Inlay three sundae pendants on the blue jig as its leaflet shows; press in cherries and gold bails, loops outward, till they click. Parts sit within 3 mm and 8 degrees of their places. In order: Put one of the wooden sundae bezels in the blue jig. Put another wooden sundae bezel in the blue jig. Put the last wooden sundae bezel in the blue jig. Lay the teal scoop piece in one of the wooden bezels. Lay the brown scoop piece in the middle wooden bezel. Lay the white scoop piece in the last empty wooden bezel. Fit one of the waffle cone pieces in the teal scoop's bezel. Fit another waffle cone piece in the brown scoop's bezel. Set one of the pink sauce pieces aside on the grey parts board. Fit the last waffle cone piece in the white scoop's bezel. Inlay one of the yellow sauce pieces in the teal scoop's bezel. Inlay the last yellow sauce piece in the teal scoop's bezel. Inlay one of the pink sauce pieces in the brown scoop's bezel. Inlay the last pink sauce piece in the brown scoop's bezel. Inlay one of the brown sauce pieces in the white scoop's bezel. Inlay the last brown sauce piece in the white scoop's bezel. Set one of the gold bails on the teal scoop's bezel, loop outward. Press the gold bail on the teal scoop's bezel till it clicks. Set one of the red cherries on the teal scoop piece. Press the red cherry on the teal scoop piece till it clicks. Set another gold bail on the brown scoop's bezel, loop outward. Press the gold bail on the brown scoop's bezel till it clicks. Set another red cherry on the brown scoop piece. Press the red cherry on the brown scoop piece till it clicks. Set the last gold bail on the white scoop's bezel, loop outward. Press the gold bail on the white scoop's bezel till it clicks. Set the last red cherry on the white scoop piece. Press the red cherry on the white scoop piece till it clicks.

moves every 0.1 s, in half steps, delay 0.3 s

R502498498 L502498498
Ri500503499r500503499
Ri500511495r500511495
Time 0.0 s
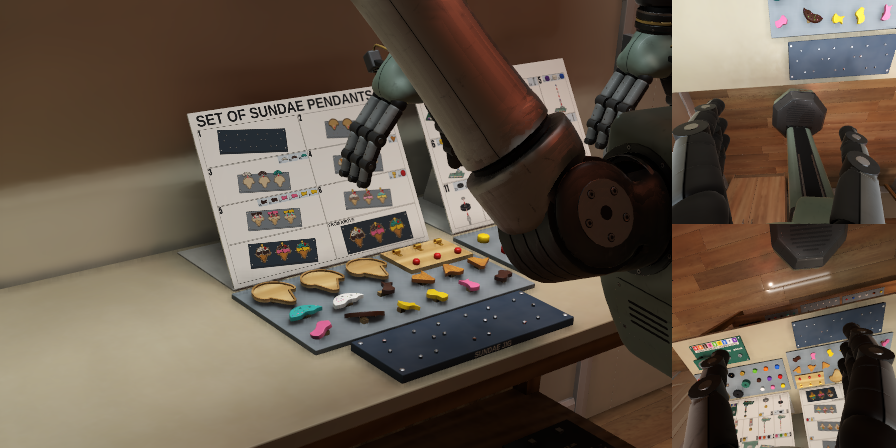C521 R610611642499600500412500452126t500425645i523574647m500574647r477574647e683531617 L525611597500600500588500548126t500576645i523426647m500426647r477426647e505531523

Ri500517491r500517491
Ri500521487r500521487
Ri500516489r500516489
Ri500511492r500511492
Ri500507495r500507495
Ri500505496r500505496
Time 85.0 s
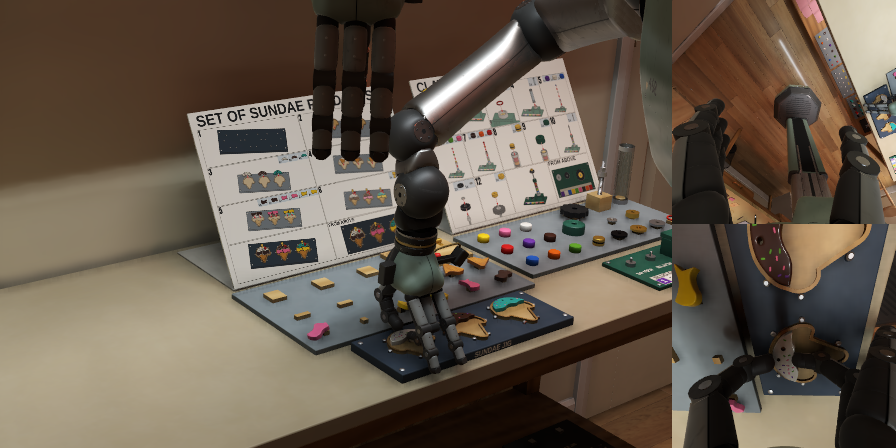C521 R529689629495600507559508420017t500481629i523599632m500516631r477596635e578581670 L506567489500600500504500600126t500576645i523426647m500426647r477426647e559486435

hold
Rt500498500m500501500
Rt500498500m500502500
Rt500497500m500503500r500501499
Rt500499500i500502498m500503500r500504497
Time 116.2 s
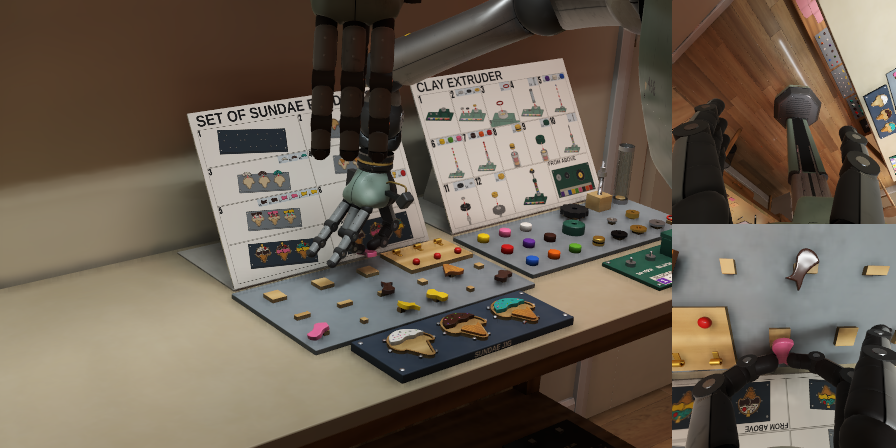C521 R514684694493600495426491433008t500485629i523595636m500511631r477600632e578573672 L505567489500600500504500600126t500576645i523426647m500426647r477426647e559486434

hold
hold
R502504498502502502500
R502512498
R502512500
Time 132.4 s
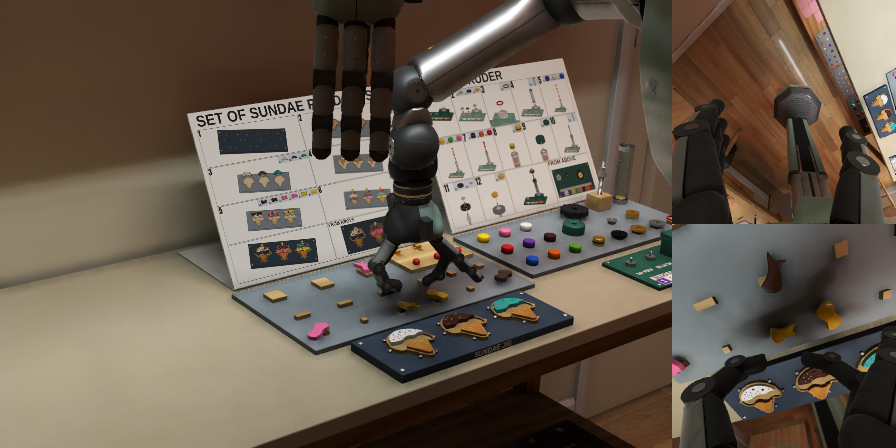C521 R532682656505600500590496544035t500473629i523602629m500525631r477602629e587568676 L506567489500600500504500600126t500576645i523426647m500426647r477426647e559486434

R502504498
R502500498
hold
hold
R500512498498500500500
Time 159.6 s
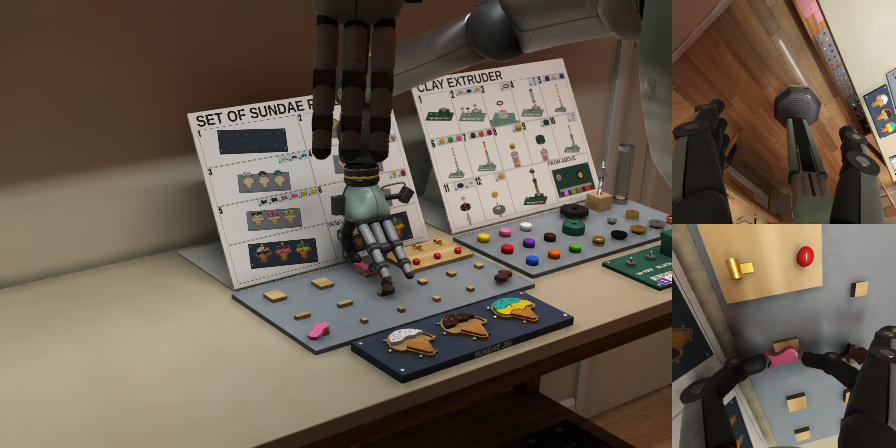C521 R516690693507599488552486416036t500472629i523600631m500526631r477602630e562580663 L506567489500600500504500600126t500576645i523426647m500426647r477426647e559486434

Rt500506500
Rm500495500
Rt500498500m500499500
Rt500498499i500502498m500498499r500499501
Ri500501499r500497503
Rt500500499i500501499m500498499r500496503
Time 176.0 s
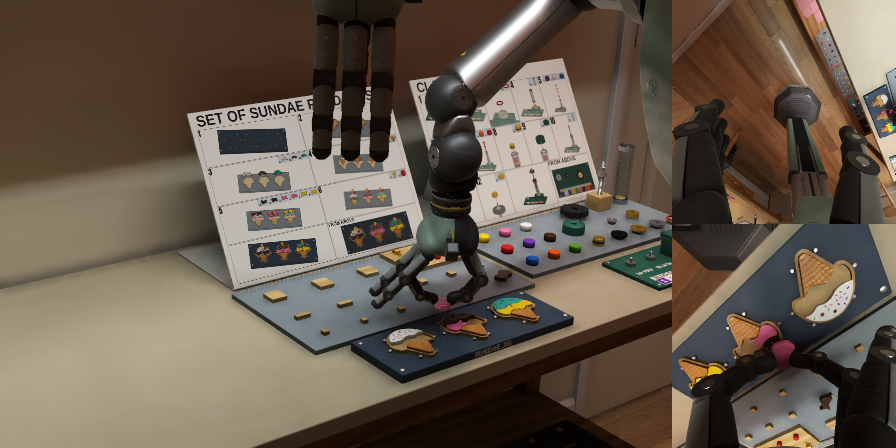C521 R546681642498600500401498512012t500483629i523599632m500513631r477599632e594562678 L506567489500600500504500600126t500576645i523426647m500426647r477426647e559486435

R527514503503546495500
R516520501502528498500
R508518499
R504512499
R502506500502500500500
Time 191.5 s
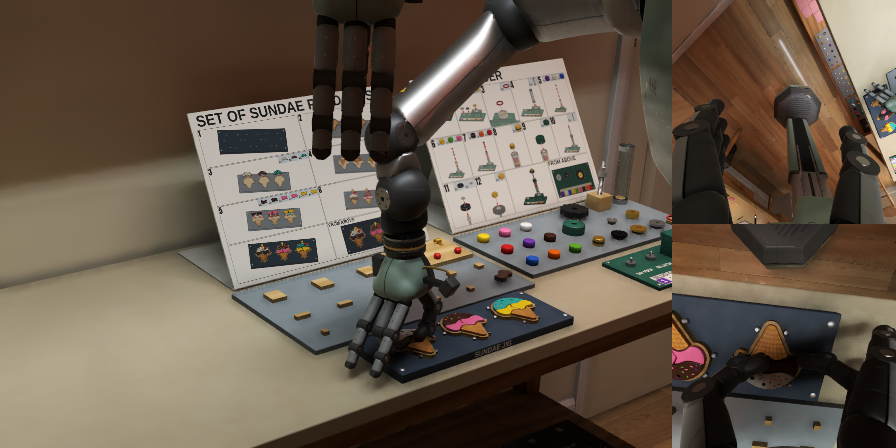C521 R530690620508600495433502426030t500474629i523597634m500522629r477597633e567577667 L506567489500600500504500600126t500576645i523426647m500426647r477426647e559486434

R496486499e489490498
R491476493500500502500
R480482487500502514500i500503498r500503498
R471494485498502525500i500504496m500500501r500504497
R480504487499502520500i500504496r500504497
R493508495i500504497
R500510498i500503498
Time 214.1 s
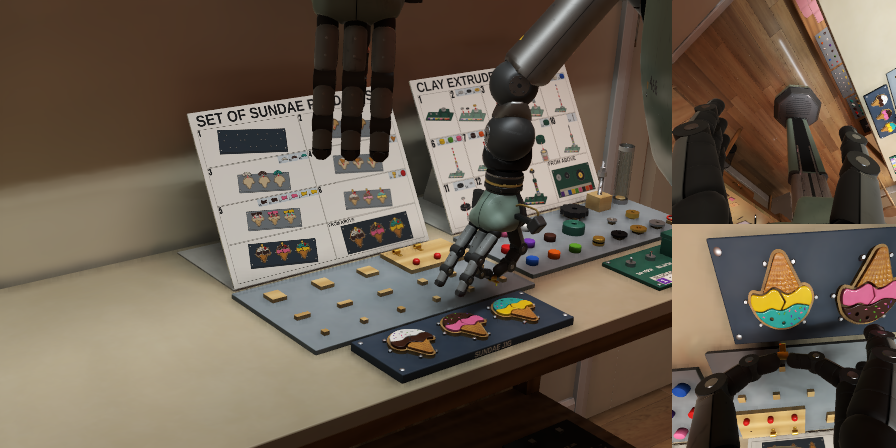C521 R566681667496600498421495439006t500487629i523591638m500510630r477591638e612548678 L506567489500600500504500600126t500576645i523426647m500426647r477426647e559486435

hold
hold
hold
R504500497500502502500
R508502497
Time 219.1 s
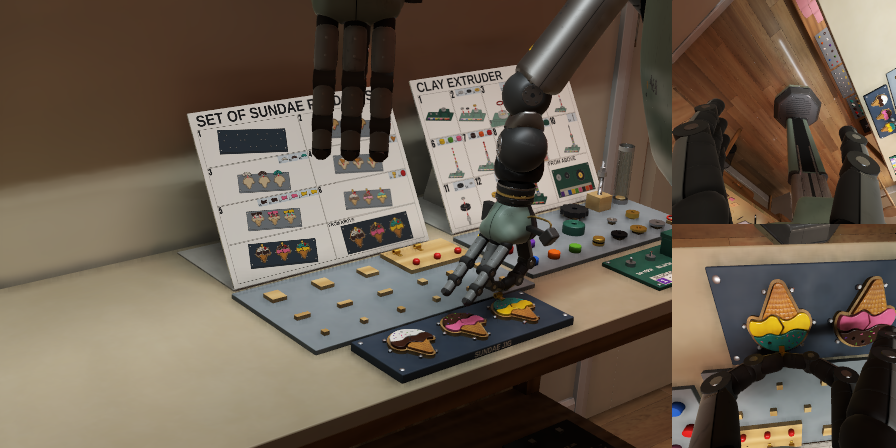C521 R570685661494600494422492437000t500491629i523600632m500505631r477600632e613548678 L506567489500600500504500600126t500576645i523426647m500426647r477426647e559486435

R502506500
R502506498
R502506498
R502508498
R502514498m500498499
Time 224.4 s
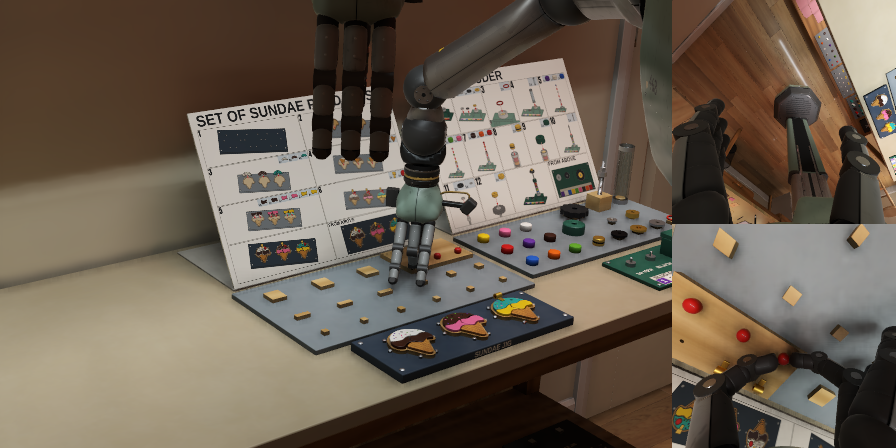C521 R538690700500600498478498402009t500486629i523602629m500513631r477599632e589568676 L506567489500600500504500600126t500576645i523426647m500426647r477426647e559486434

Ri500496503
Rm500499499
hold
Ri500498502r500502498
hold
R502494498
R502488498
R502480500t500501500
R502474500
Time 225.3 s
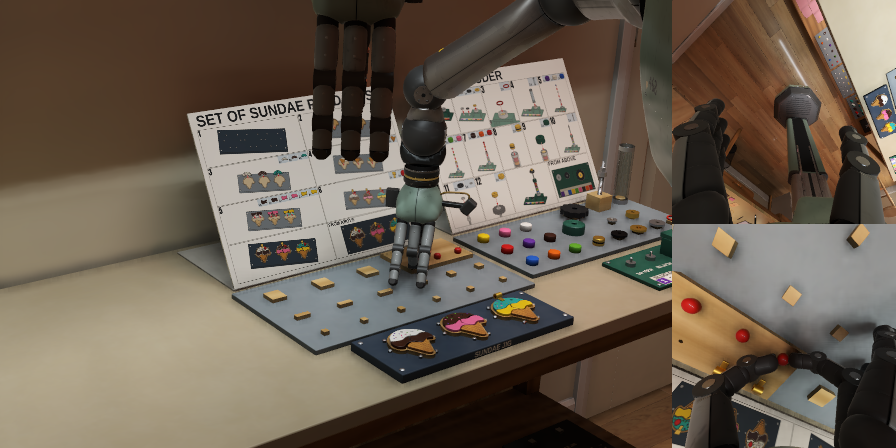C521 R538690700500600498478498402010t500485628i523597634m500512630r477596635e589568676 L506567489500600500504500600126t500576645i523426647m500426647r477426647e559486434

R502472498
R502476498
R502484500
hold
hold
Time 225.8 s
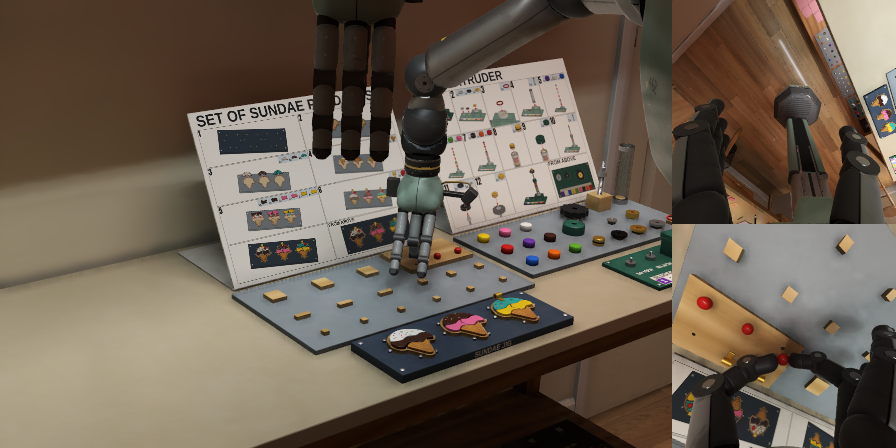C521 R538685700500600498478498402010t500485629i523596634m500512630r477595635e591565677 L506567489500600500504500600126t500576645i523426647m500426647r477426647e559486434

hold
R502492498
R503484495
R515482483
R531486466
R557492440
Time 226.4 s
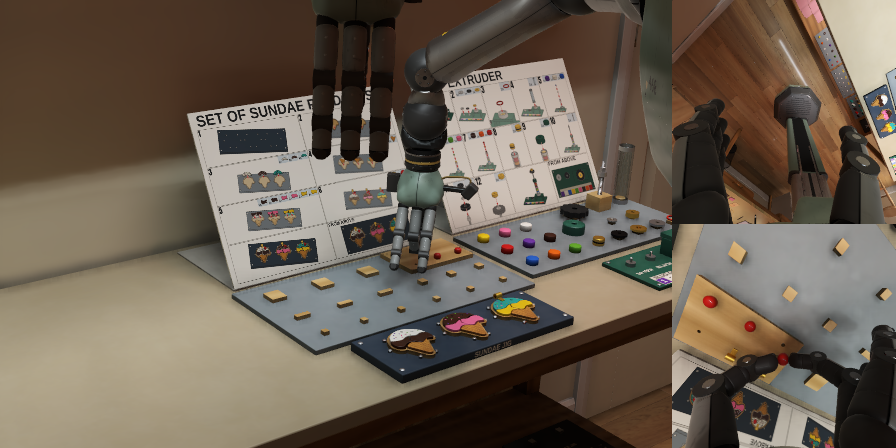C521 R538682700500600498478498402010t500485629i523596634m500512630r477595635e592564677 L506567489500600500504500600126t500576645i523426647m500426647r477426647e559486434

R577496418502500500500
R591496403
R594498399502500500500e555460501
R589498402e548470498
R581502407
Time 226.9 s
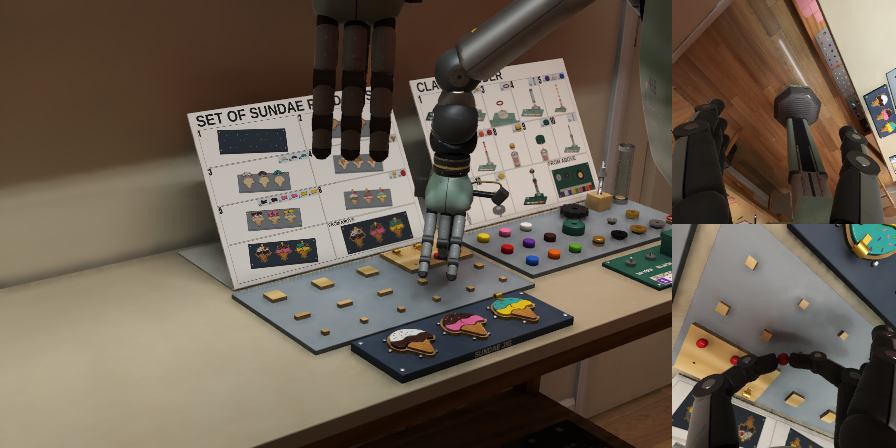C521 R554681683500600499478499402010t500485629i523596634m500512630r477595635e605553679 L506567489500600500504500600126t500576645i523426647m500426647r477426647e559486434

R559510433500502500500
R541518454
R519516479
R509514492
R502508500
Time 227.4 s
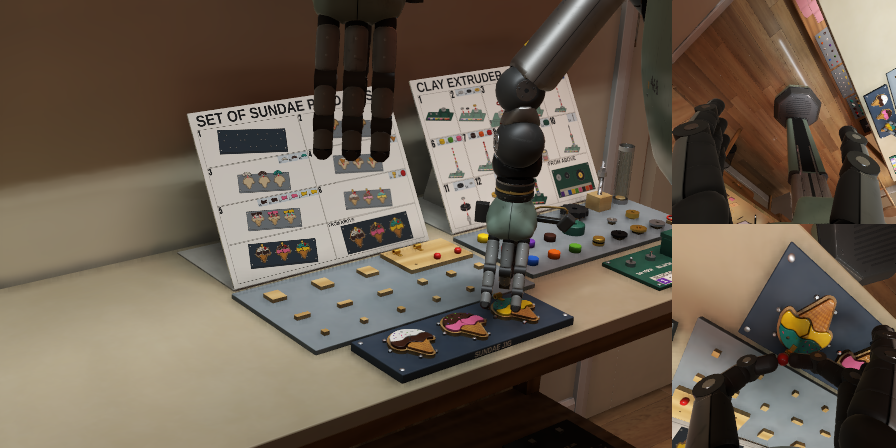C521 R572683664500600501477501403010t500485629i523596634m500512630r477595635e612548678 L506567489500600500504500600126t500576645i523426647m500426647r477426647e559486435

hold
hold
hold
R502500498
R502502498
R502504500
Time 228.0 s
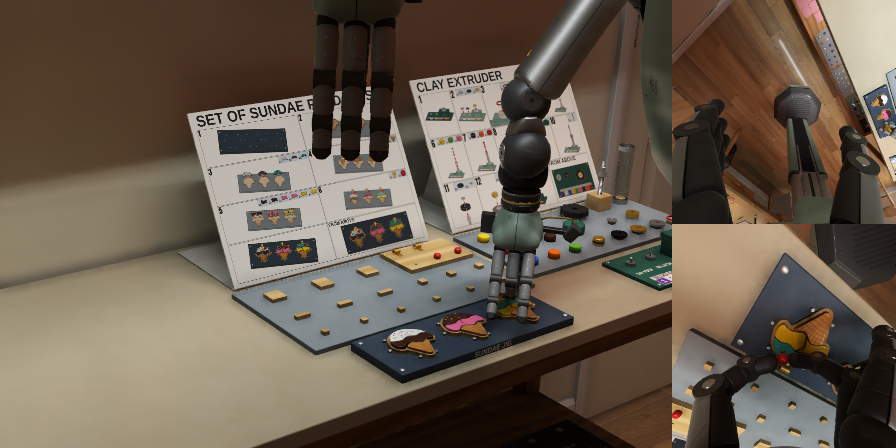C521 R573685662500600500477500403010t500485629i523596634m500512630r477595635e611549678 L506567489500600500504500600126t500576645i523426647m500426647r477426647e559486435

R502504500
R500502498
R500502498
R500504500
R502504500
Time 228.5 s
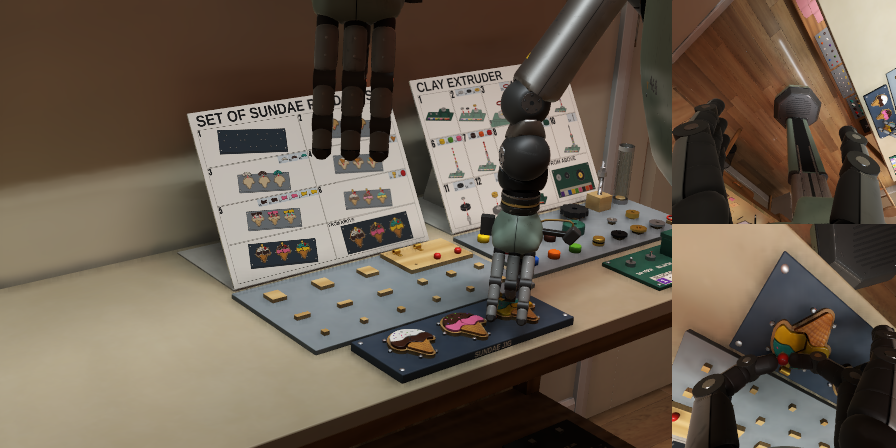C521 R573687662500600500477500403010t500485629i523596634m500512630r477595635e610550678 L506567489500600500504500600126t500576645i523426647m500426647r477426647e559486435

hold
hold
Rm500499500
hold
hold
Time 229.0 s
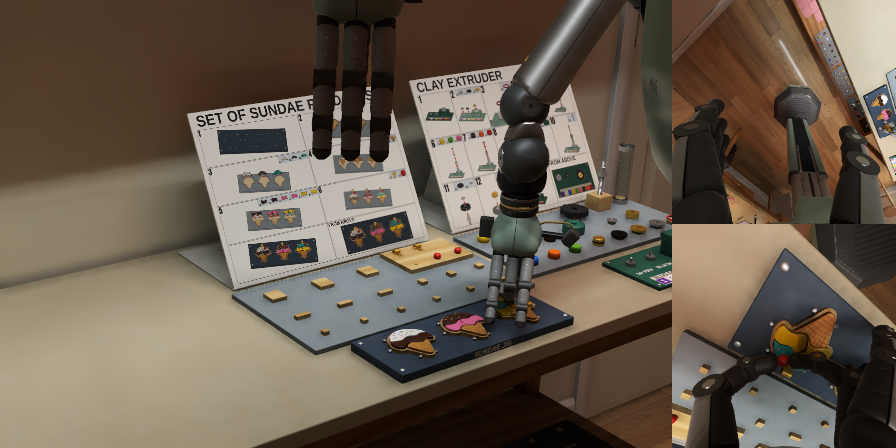C521 R573688662500600500477500403010t500485628i523596634m500512630r477595635e610551678 L506567489500600500504500600126t500576645i523426647m500426647r477426647e559486435

R502496498
R502492498
R502488500
R502486500
R502490498
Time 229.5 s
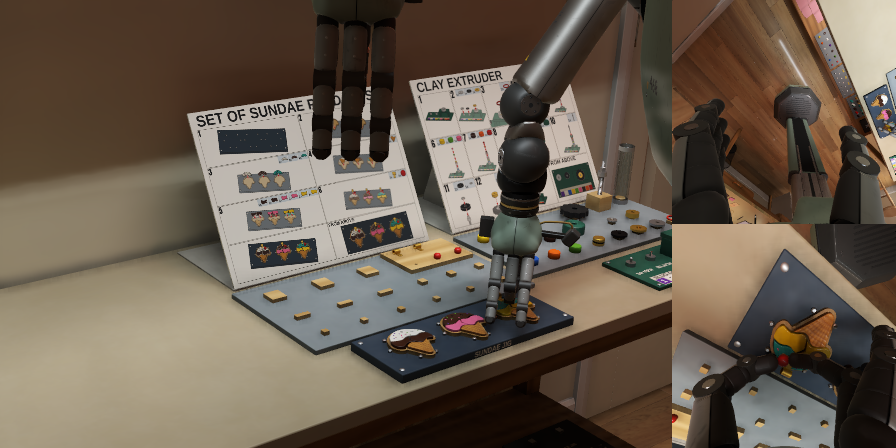C521 R573687662500600500477500403010t500485629i523596634m500512630r477595635e610551678 L506567489500600500504500600126t500576645i523426647m500426647r477426647e559486435

hold
hold
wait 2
R504502499
R506504499
R504504499
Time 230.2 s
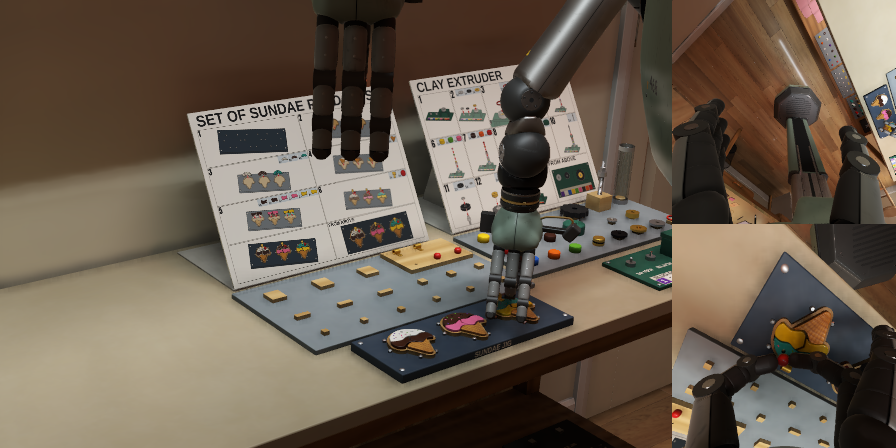C521 R573685662500600500477500403010t500485629i523596634m500512630r477595635e611549678 L506567489500600500504500600126t500576645i523426647m500426647r477426647e559486435

R502504500
R500504498
R500504498
R500504500
R502504500
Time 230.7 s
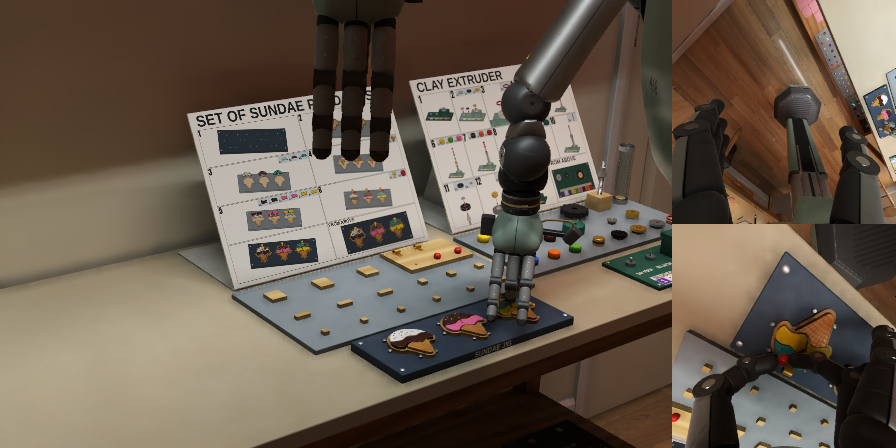C521 R573687662500600500477500403010t500485629i523596634m500512630r477595635e610550678 L506567489500600500504500600126t500576645i523426647m500426647r477426647e559486435

hold
hold
hold
hold
Rr500503498
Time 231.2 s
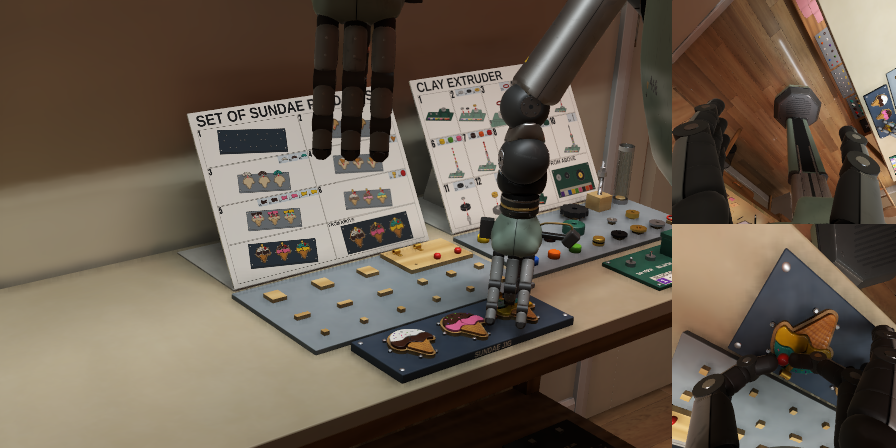C521 R573688663500600500477500403010t500485629i523596634m500512630r477595635e609551678 L506567489500600500504500600126t500576645i523426647m500426647r477426647e559486435

Rm500499500r500501499
Rt500499500m500501500r500499500
R502492498r500499501
R502484498t500498500m500501500r500497502
R502478500m500501500
R502474500i500501499m500502500r500501500
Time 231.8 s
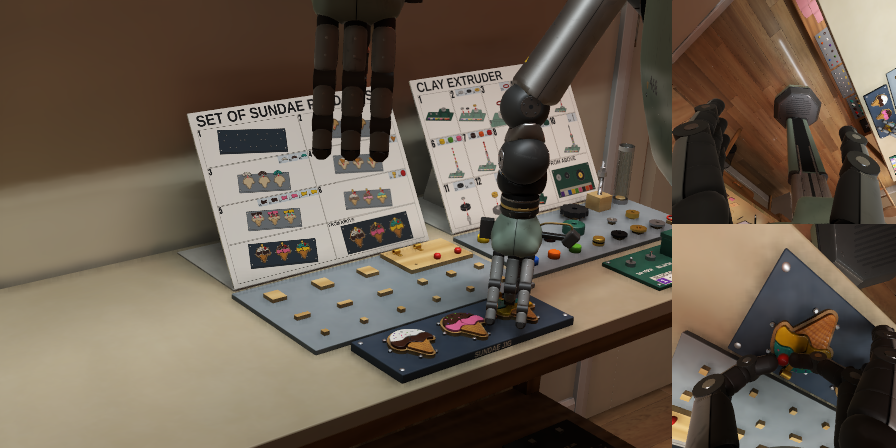C521 R573688663500600500477500403010t500485629i523596634m500513631r477595635e609551678 L506567489500600500504500600126t500576645i523426647m500426647r477426647e559486435

R502482498i500503497r500506496
Ri500505496r500508494
Rr500506495
Rt500504501i500504497m500496500r500505496
Rt500505501m500495500
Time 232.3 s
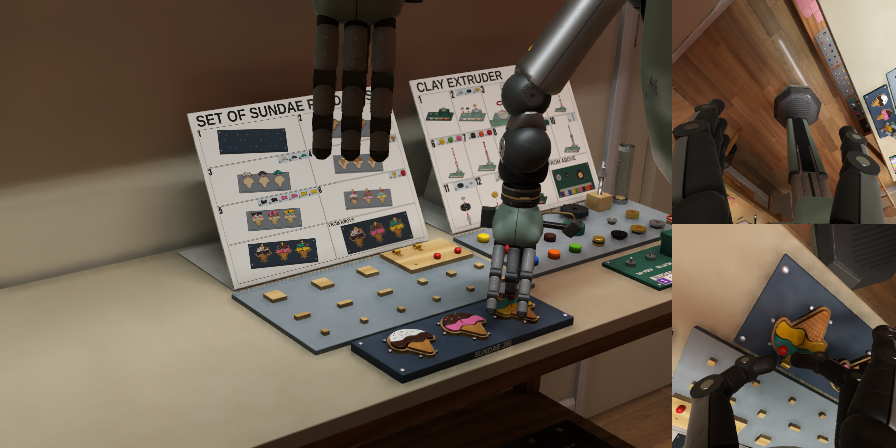C521 R573683662500600500477500403014t500483629i523597633m500515631r477595635e612548678 L506567489500600500504500600126t500576645i523426647m500426647r477426647e559486435

Rt500505500m500495500
Rt500504500m500495500
Rt500504500m500495500
Rt500504500m500495500
Rt500504500m500496500
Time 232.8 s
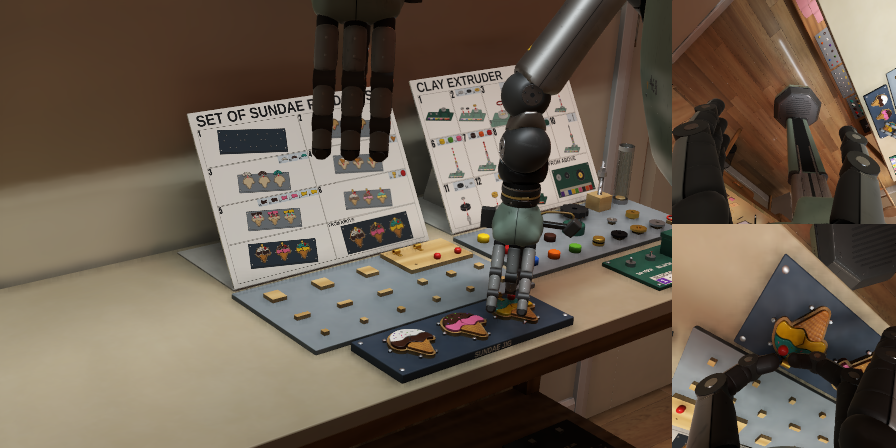C521 R573684663500600500477500403005t500487629i523603629m500510631r477602629e612548678 L506567489500600500504500600126t500576645i523426647m500426647r477426647e559486435

Rt500505500
Rt500501499i500499501m500498499r500499501
Ri500498502m500497498r500498502
Rt500501498m500496498
Ri500498502r500498502
hold
R502500498498500500500r500499501
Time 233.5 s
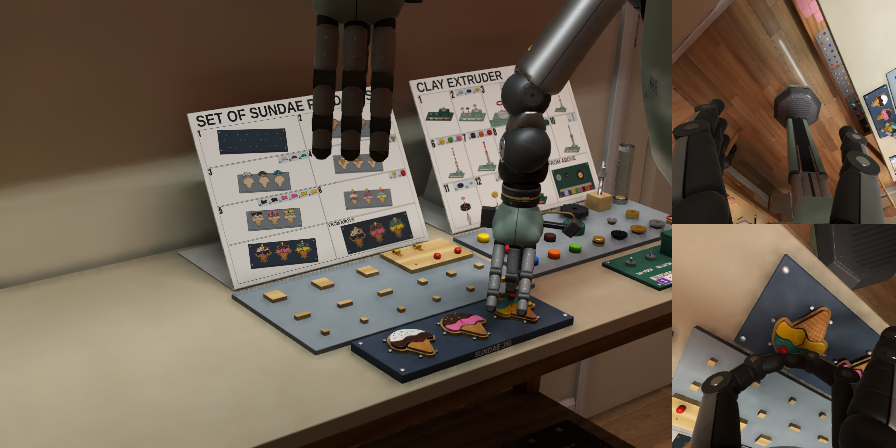C521 R573684663500600500477500403000t500491629i523601631m500505631r477601631e612548678 L506567489500600500504500600126t500576645i523426647m500426647r477426647e559486435

R502504500494500503500i500499501r500499501
R502508500
R502508500
R502508498
R502510498
R502514498
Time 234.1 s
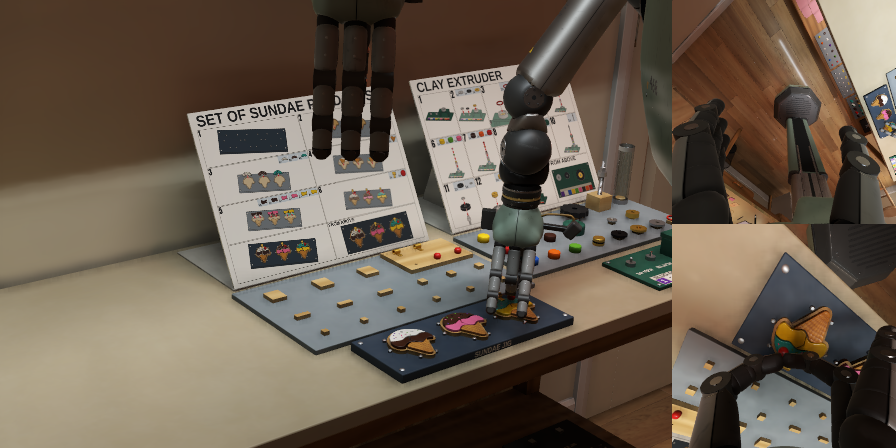C521 R573685663499600497477497403000t500491629i523600632m500505631r477600632e612548678 L506567489500600500504500600126t500576645i523426647m500426647r477426647e559486435

R502520498498500500500
R502528498
R502534498
R502536498m500497502
hold
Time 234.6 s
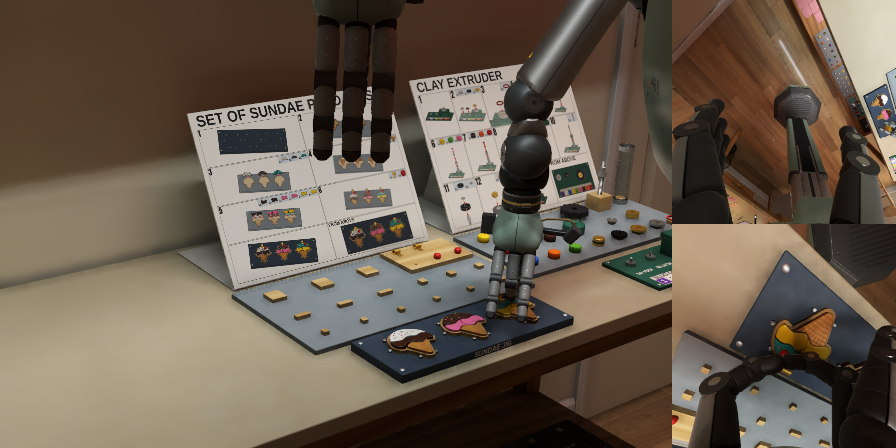C521 R573687663499600497477497403000t500491626i523599632m500506628r477600632e610550678 L506567488500600500504500600126t500576645i523426647m500426647r477426647e559486435

hold
hold
hold
R502516498
R502502498
R502490500t500499504i500501499m500501505r500501499
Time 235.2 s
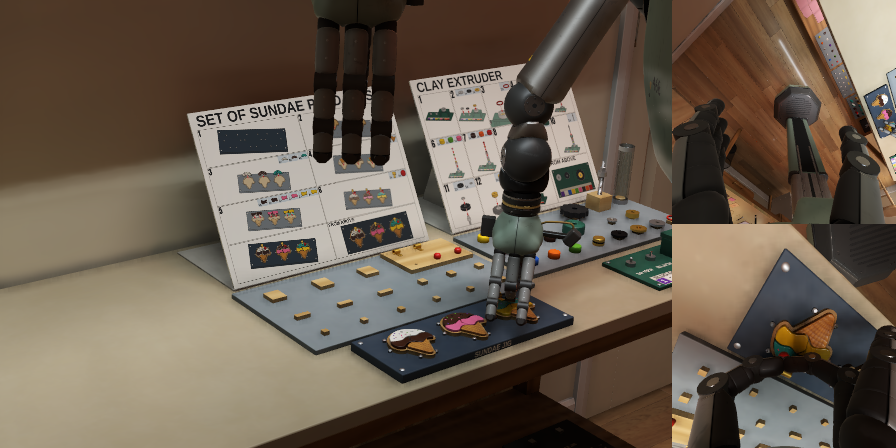C521 R573688663498600497477497403000t500491623i523599632m500506624r477600632e610550678 L506567488500600500504500600126t500576645i523426647m500426647r477426647e559486435

R502480500t500495503i500502498m500507503r500502498
R502476498t500492502i500503497m500510502r500503497
R501476496
R501480496
R500486500i500504496r500504496
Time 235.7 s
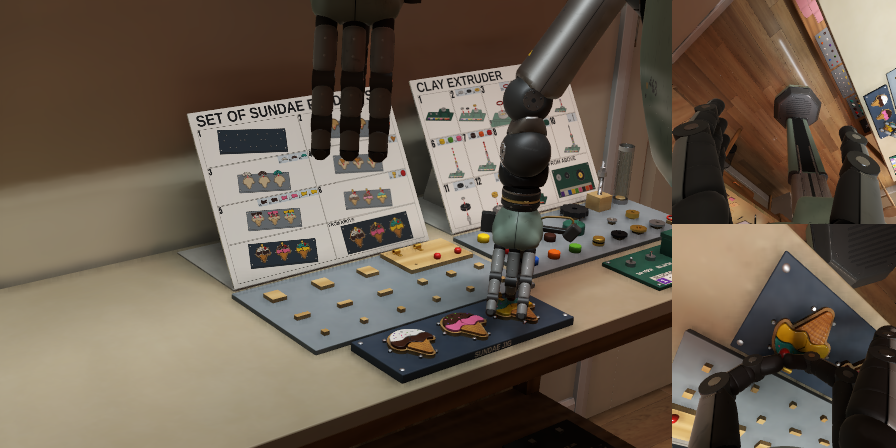C521 R573685663499600497477497403000t500490628i523599632m500507630r477599632e612548678 L505567489500600500504500600126t500576645i523426647m500426647r477426647e559486435

R491490516500504500500
R479494534500512500500i500503498
R464496561500522500500
R450498586500532500500i500503497
R440500600500536500500
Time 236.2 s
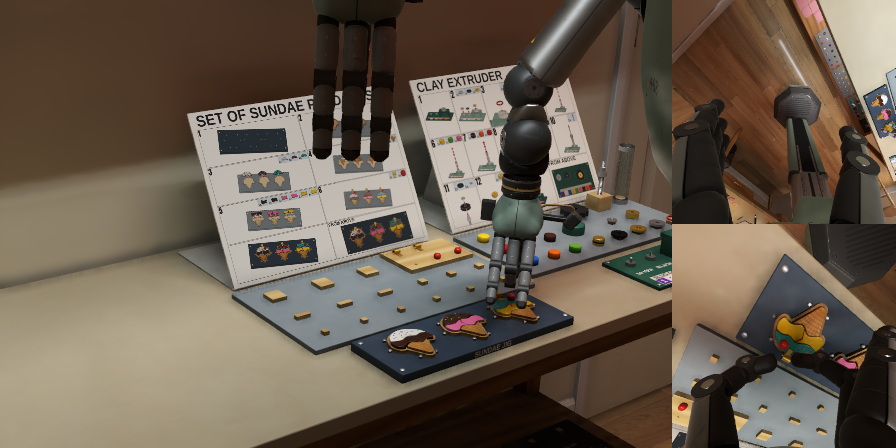C521 R571681665499600497475497403014t500483629i523599632m500515631r477599632e613546678 L506567489500600500504500600126t500576645i523426647m500426647r477426647e559486435

R432500611500540500500
R432498613500540500500
R434498611500540500500
R437498604500538500500
R442498597502536502500
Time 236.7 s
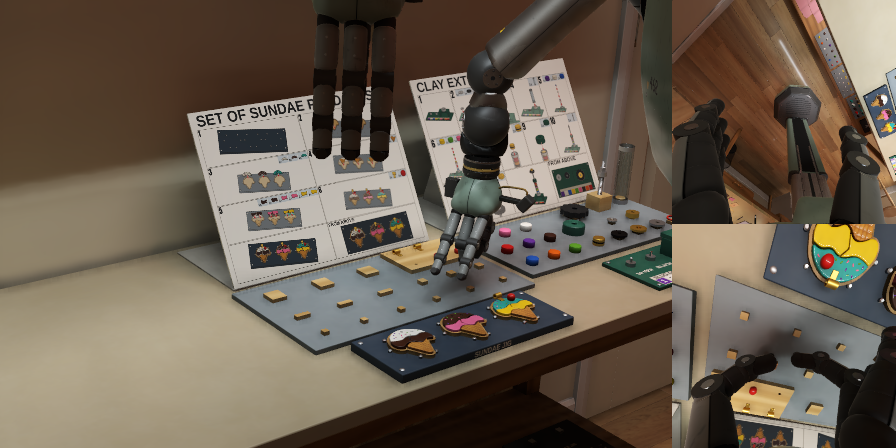C521 R555681691498600496445496416014t500483629i523602629m500515631r477599632e605554679 L506567489500600500504500600126t500576645i523426647m500426647r477426647e559486435

R455500579502528502500
R470504552502518500500
R486506527502510500500e460520491
R497506509
hold
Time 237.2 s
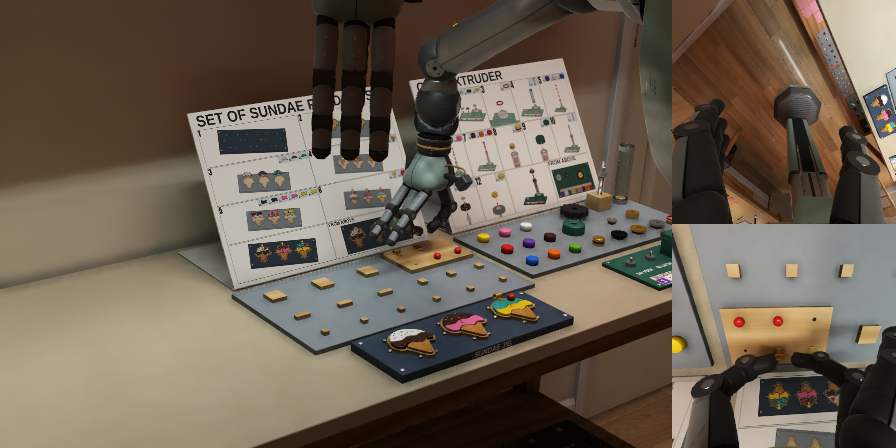C521 R540681716496600496422494437014t500483629i523603629m500515631r477599632e588567676 L505567489500600500504500600126t500576645i523426647m500426647r477426647e559486434

hold
hold
hold
R502514498500502500500
R502528498500504500500
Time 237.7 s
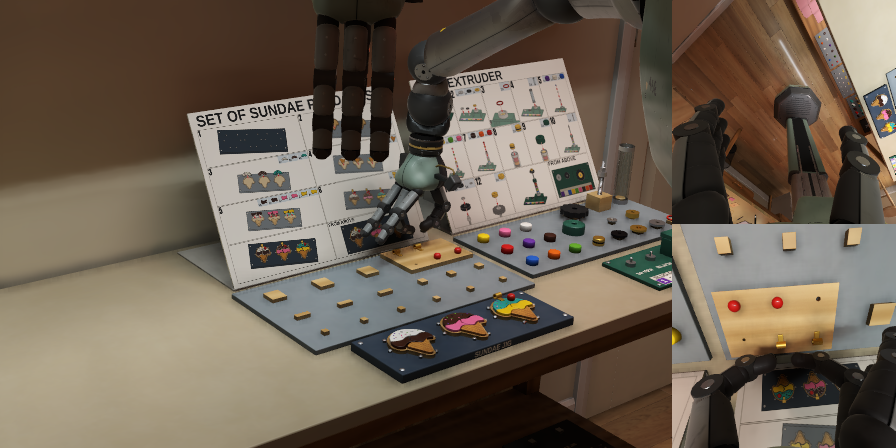C521 R539682718496600497421495439014t500483629i523603629m500515631r477599632e586567676 L506567489500600500504500600126t500576645i523426647m500426647r477426647e559486434

R504528497
R504518497
R502510498
R502504498
hold
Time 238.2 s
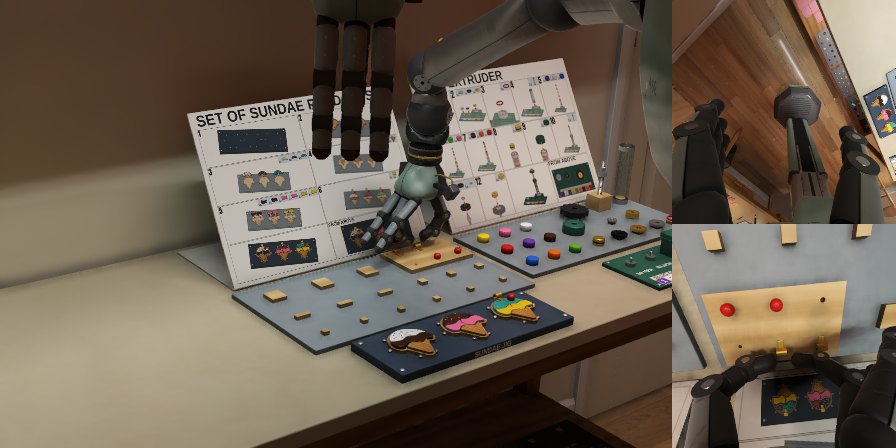C521 R539688718496600497420495441014t500483629i523603629m500515631r477599632e583571674 L505567489500600500504500600126t500576645i523426647m500426647r477426647e559486434

hold
Rt500502500m500498500r500503497
Rt500505500m500494500
Rt500505500
Rt500504500m500494500
Rt500500499i500499501m500498498
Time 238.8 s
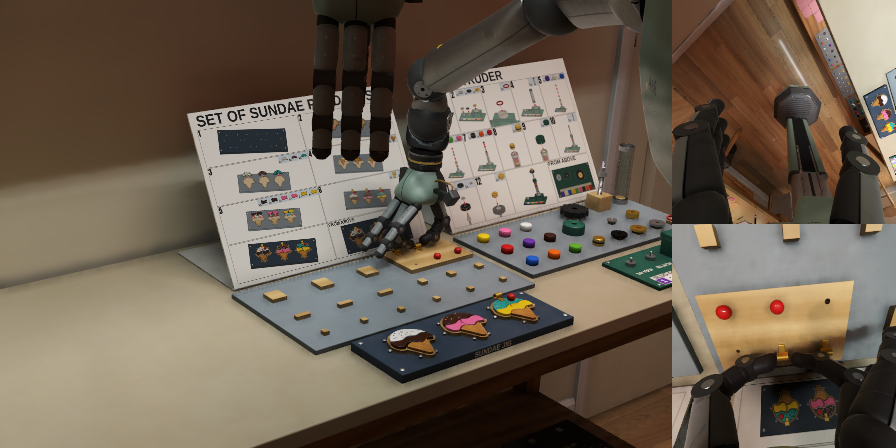C521 R539689718496600497420495441013t500484629i523603629m500514631r477599632e583572674 L506567489500600500504500600126t500576645i523426647m500426647r477426647e559486434

Rt500500498i500496504m500496497r500501499
Ri500494505m500497497r500499500
Rt500503498i500494505m500496498r500499501
Rt500503499
Ri500496503r500501499
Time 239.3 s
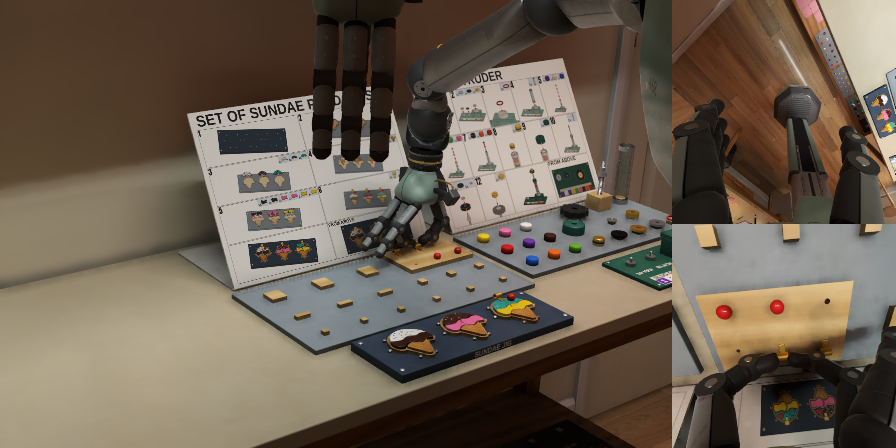C521 R539689718496600497420495441007t500486629i523602630m500511631r477598633e583572674 L506567489500600500504500600126t500576645i523426647m500426647r477426647e559486434

hold
Ri500496502m500497499
R502494498i500497502r500498501
R502488498r500497502
R502480498i500499501r500496503
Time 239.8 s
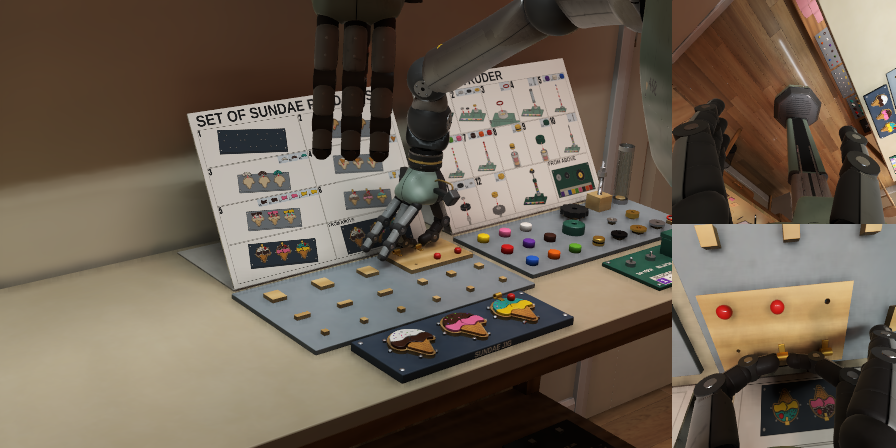C521 R539689718496600497420495441006t500486628i523594636m500510630r477596635e583572674 L506567489500600500504500600126t500576645i523426647m500426647r477426647e559486434

R502474498
R502472498
R502476498
R502484498
hold
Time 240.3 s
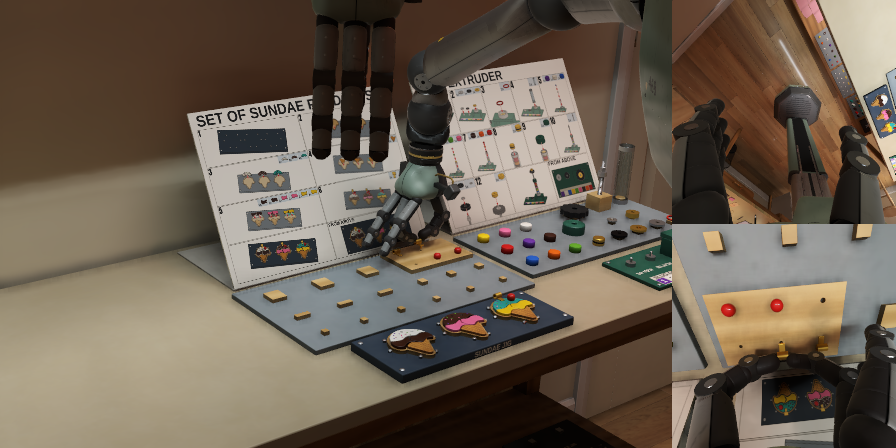C521 R539686718496600497420495441006t500486629i523591638m500510631r477592637e585569675 L506567489500600500504500600126t500576645i523426647m500426647r477426647e559486434

hold
hold
R502494498
R503488495
R505488483
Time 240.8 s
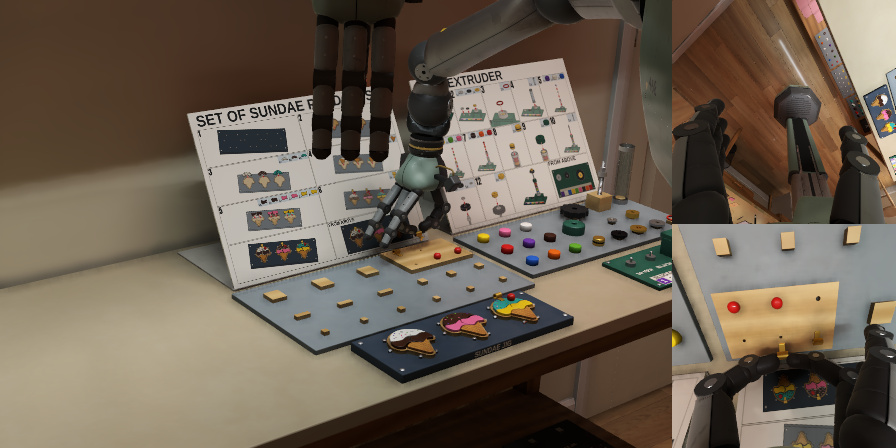C521 R539683718496600497420495441006t500486629i523591638m500510631r477592638e586568676 L506567489500600500504500600126t500576645i523426647m500426647r477426647e559486434

R506492464
R509494436
R509496411500498500500
R511498388500496500500
R515498376
